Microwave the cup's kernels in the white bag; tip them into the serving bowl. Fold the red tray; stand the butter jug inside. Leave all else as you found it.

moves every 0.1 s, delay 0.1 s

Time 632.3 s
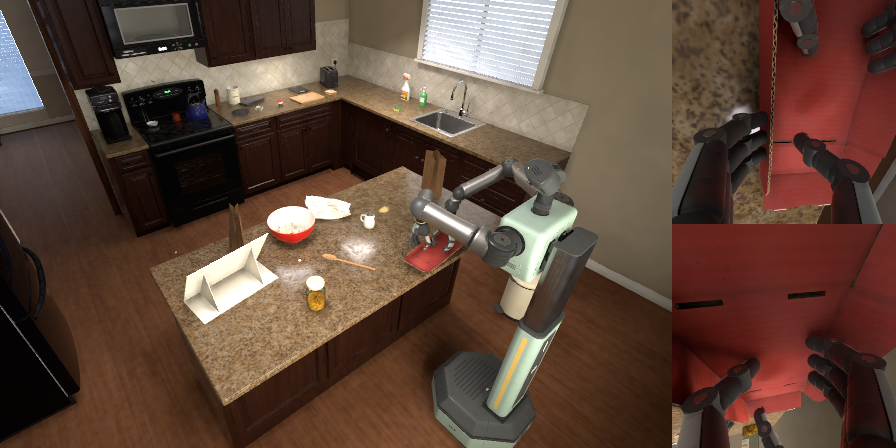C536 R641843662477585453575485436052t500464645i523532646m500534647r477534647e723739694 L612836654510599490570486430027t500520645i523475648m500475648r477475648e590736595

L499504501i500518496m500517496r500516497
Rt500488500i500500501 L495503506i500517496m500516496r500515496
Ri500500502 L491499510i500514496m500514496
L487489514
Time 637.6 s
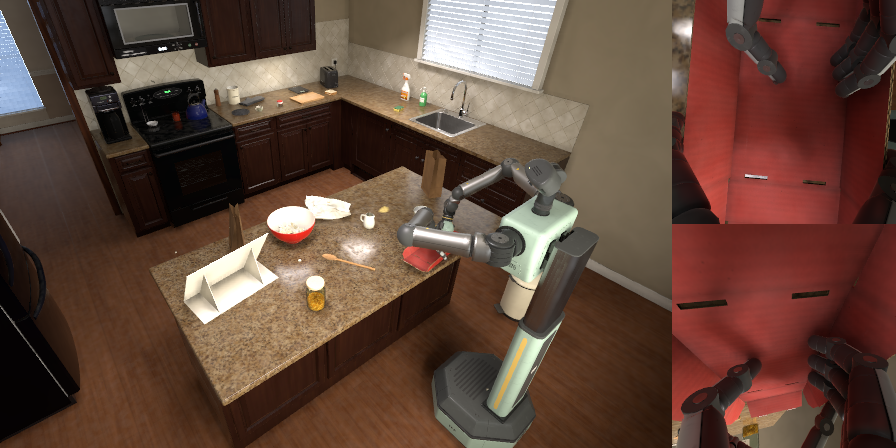C536 R641843662477585452575484436050t500466644i523534646m500534647r477534647e722739694 L622842651521594527572504430126t500602625i523400630m500396627r477393625e574753570

Li500499499r500509507
Lm500502502r500509507
Rt500482501 L501508496r500510507
L497506500t500498502
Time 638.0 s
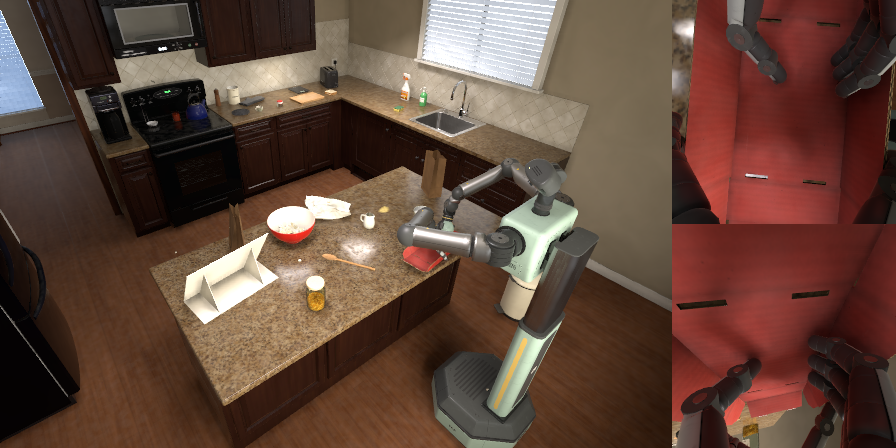C536 R641843662477585452575484436050t500466644i523534646m500534647r477534647e722739694 L622842651521594527572504430126t500604624i523399629m500397628r477395626e574753570

L495505503497501496500t500497502m500502501r500510507
L494507504496501495500m500500499r500508505
Rt500482501 L495509503496502495500t500497502m500499499r500505503
L498511500
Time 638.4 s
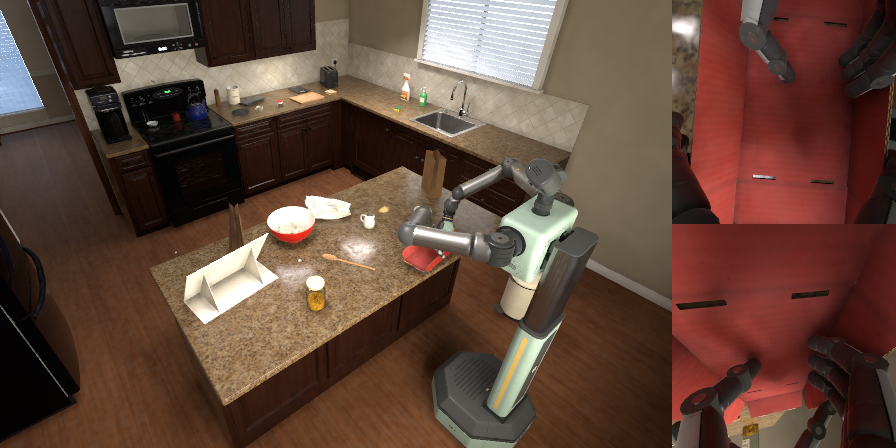C536 R641843662477585452575484436050t500466644i523534646m500534647r477534647e722740694 L620842653523594524571500430126t500603624i523399630m500399630r477401631e575753572

L501511497t500498502r500503502
Ri500502501 L504510493500500498500r500502502
R502515498 L508510490500500499500r500502502
L510509488500500499500r500503502
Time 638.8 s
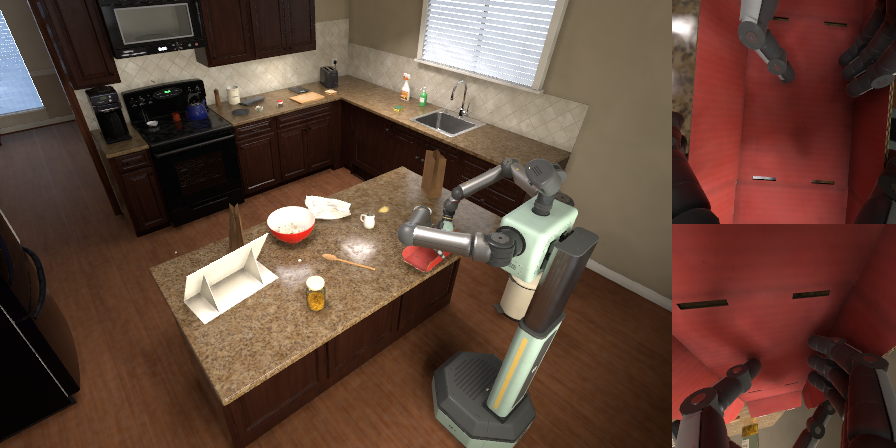C536 R641843662478585452576484436051t500466644i523535646m500534647r477534647e722740694 L620843653524594524571500430126t500603624i523399630m500398629r477398629e575753572

L509509489500500499500r500505504
Ri500502502 L507510491
Lr500506505
Lr500507505
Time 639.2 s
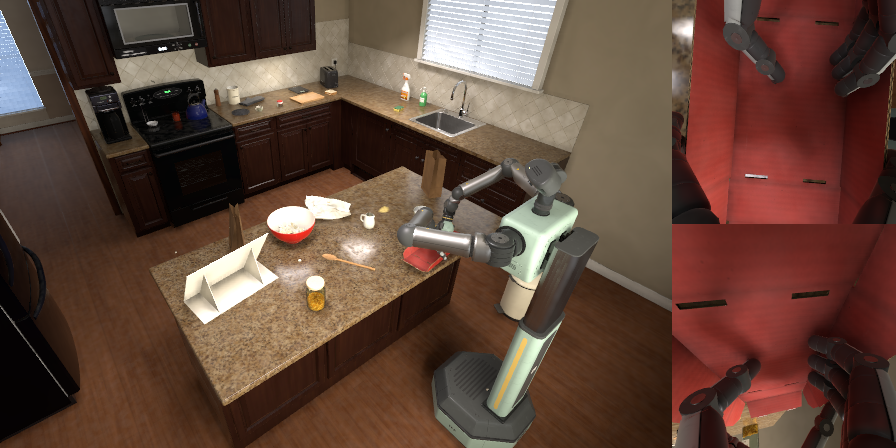C536 R641843662477585452575484436051t500465644i523534646m500534647r477534647e722740694 L622842651521594526571503430126t500603624i523399630m500397628r477396627e574753570

Rt500483502 Lr500508506
Ri500503502 Lt500499501i500503502r500504503
Li500506504r500502502
Rt500484502
Li500502501
Lt500496504i500502502m500503503r500506505
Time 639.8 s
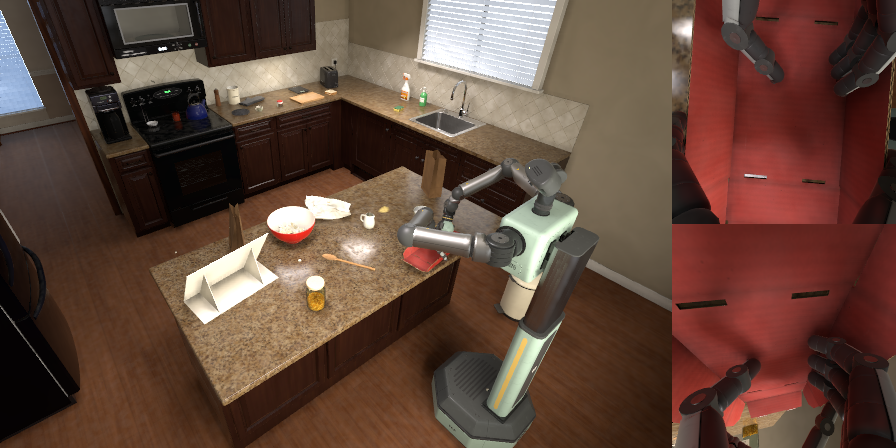C536 R641843662477585452575484436051t500465644i523534646m500534647r477534647e722740694 L622842651521594526571504430126t500603624i523402631m500397628r477394625e574753570

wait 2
Lm500503502
Ri500503503
hold
Rt500485503
R501515499i500504502 L502509495
Ri500504502 L503506495e500501500
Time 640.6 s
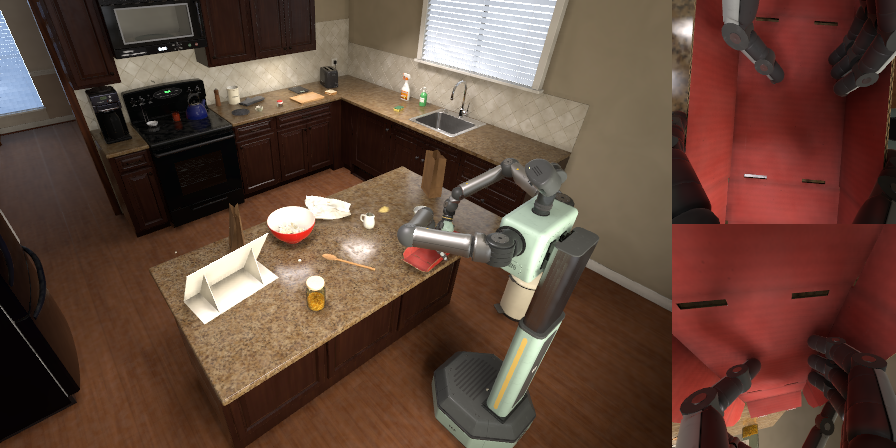C536 R641843662478585452575484436051t500465644i523534647m500534647r477534647e722739694 L622842651521594526571504430126t500603624i523402632m500398629r477395626e574753570

L504504495e500500500
R502515498 L504503495e499501497
R502514498 L503502495
Rt500483501 L502502496t500499501
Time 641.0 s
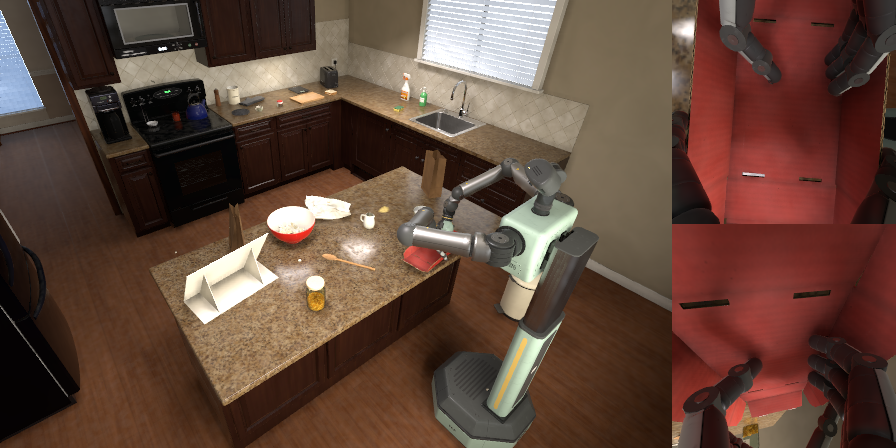C536 R641843662477585452575484436050t500467645i523535647m500534647r477534647e722739694 L623842650521594526571503430126t500601627i523402632m500399629r477396627e574752570

Ri500503501
Lm500501501r500503503
Lt500499500
hold
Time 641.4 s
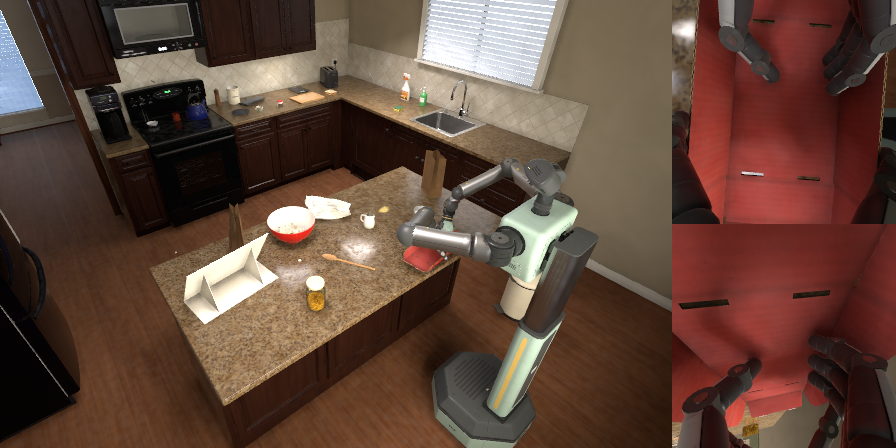C536 R641843662477585452575484436050t500466645i523535647m500534647r477534647e722739694 L623841650522594525571502429126t500600627i523403632m500399629r477395627e574752570

Lm500502502r500506505
Ri500503501 Li500502501
Lt500501500
Rt500483501
Ri500502501 Lr500504503
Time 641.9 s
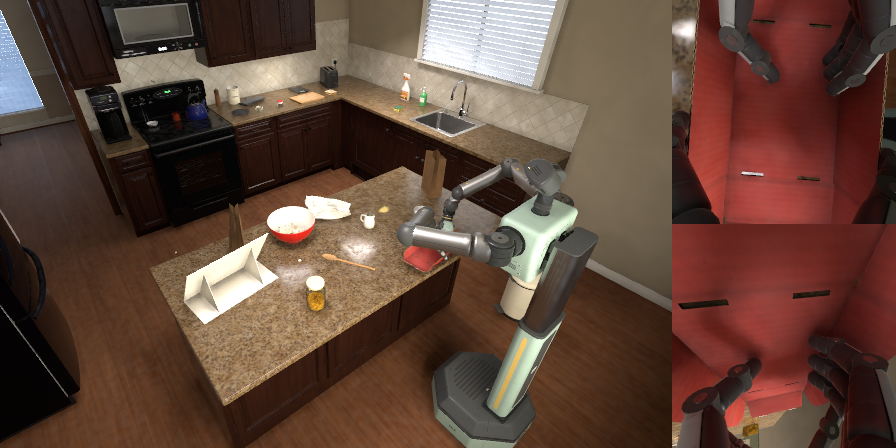C536 R641843662477585452575484436050t500466644i523535647m500534647r477534647e722739694 L623841650522594526571502430126t500601626i523403633m500399630r477396627e574752570

Lt500498501
Lm500501501r500503502
Rt500486501 Lr500502502
R502500499499500498500t500499501i500497500m500496500r500496500 L501505498
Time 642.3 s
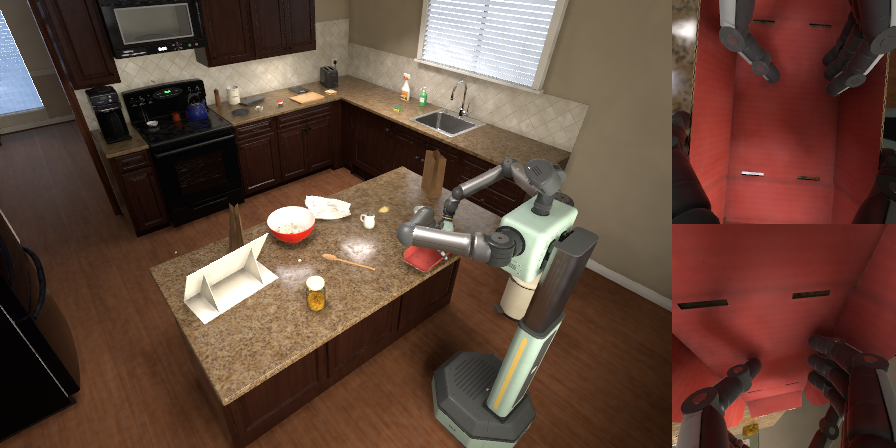C536 R641843662477585452575484436050t500466644i523535646m500534647r477534647e722739694 L623841650522594526571503429126t500601626i523404633m500399630r477397628e574752570

R504479498498499498500t500502501i500495500m500495500r500495500 L501506498m500502501
R509460502496500499500m500495500r500495500 L501507497r500504503
R520454508495501499500t500505500i500495500r500496500 L503507495
R527464509493508497500t500501500i500499500m500499500r500499500 L504508495m500501501
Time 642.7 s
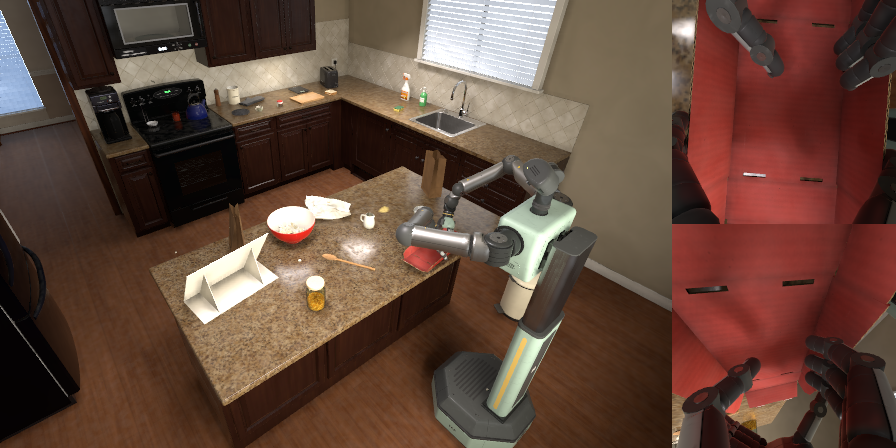C536 R642834663479584450575481437047t500466645i523531646m500530647r477530647e726735695 L622842650522594525571502430126t500602625i523403632m500399630r477395627e574752570

R527479506490520492500t500512497i500494499m500494499r500494499e537498505 L503508495r500503502
R525492503488527488500t500502500i500499500m500499500r500499500
R522498501488528487500t500505499i500498500m500498500r500497500
R520500499488529486500t500498501i500501501m500502501r500502501
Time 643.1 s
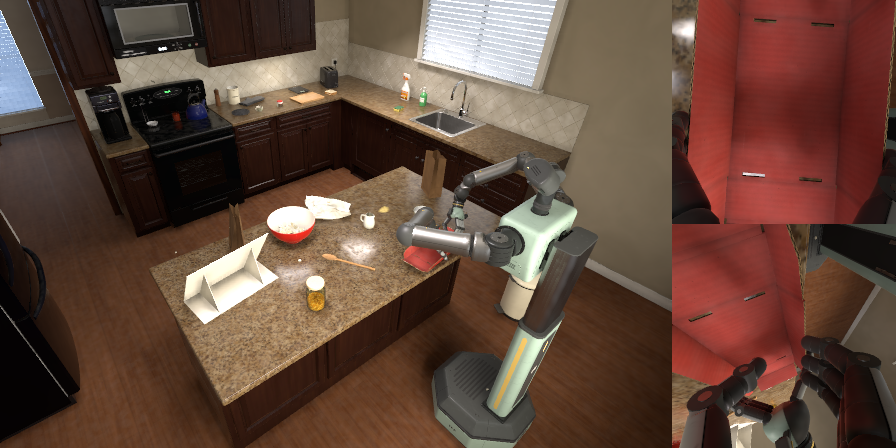C536 R654824665474579445554465424036t500472644i523527646m500526646r477526646e743732696 L623842650522594526571503429126t500602625i523403632m500399629r477397627e574752570

R520499498489529486500m500501500r500502500
R520499499489528487500
R520500499489528487500r500501500e532508496 Lt500497503m500502502r500501501
R521500498489529487500
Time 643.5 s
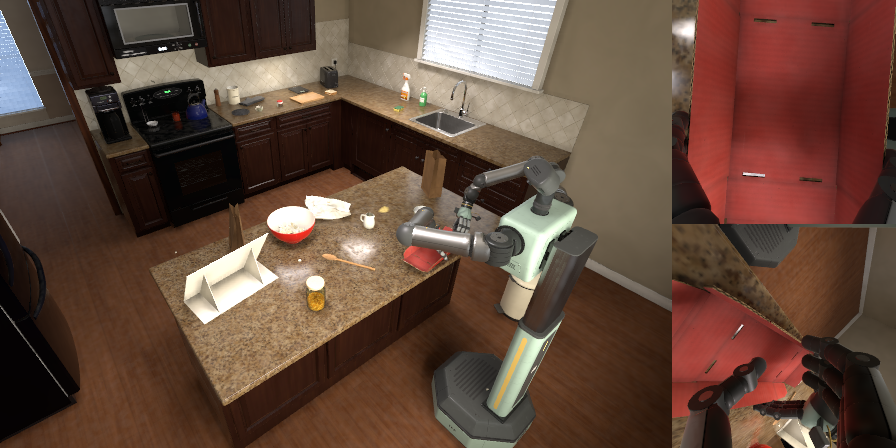C536 R662823665465575445509444418039t500471645i523528647m500527647r477528647e759738696 L623842650522594526571503430126t500602625i523403632m500399630r477397628e574752570

R520499498489529487500
R520499498489529486500
R520499498489528486500
R515499498492520490500
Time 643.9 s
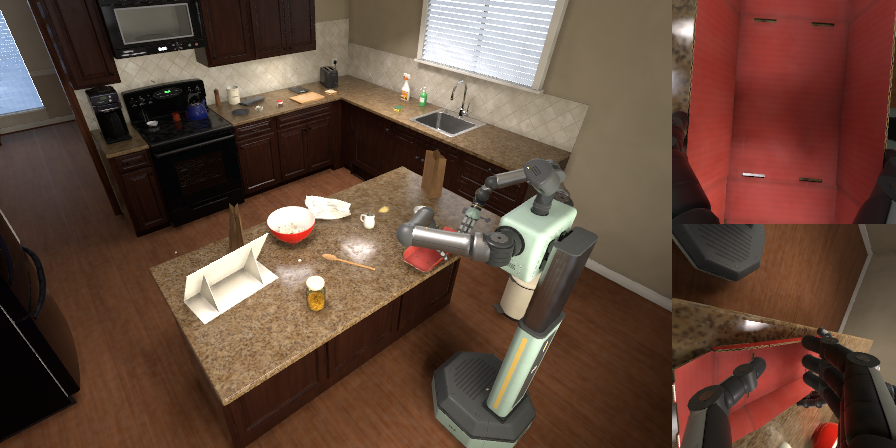C536 R671823665456574450463434435039t500471645i523528647m500527646r477528647e775742692 L623842650522594526571503430126t500602625i523403632m500398629r477395626e574752570

R506499499496509496500 Lr500504503
hold
hold
hold
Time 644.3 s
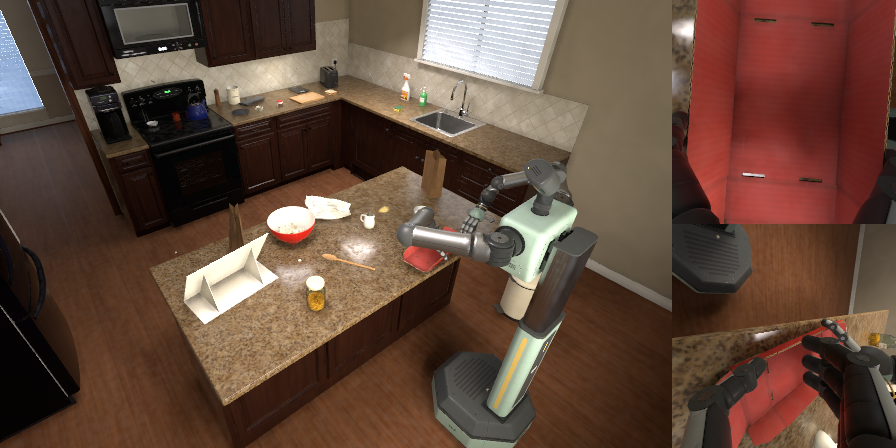C536 R675823665453574452446433449039t500471645i523528647m500527646r477528647e781743690 L623842650522594526571503430126t500602625i523403632m500398629r477396627e574752570

hold
Lr500502501
R499499498
R499499497
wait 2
